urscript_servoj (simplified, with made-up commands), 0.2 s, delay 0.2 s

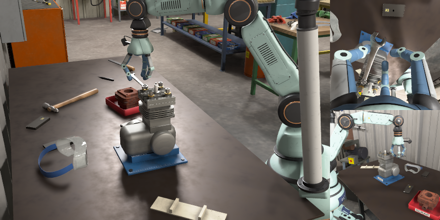R joints -4 18 70 -1 82 148, 519 34 253, 0 0 -100, -81 -59 0, 39, tips 0 -41 146, 18 11 142, -18 10 141. Torso joints 207. Base. Camera -23 1243 711, 32 -85 -41, -94 -35 0
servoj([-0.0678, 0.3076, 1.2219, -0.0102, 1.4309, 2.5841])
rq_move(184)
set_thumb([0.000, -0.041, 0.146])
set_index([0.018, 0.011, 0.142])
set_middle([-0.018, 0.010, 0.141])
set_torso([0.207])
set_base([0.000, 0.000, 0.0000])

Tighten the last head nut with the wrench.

servoj([-0.0763, 0.3388, 1.1724, -0.0119, 1.4499, 2.4878])
rq_move(134)
set_thumb([0.000, -0.042, 0.147])
set_index([0.036, 0.021, 0.147])
set_middle([-0.037, 0.021, 0.146])
set_base([0.000, 0.000, 0.0002])
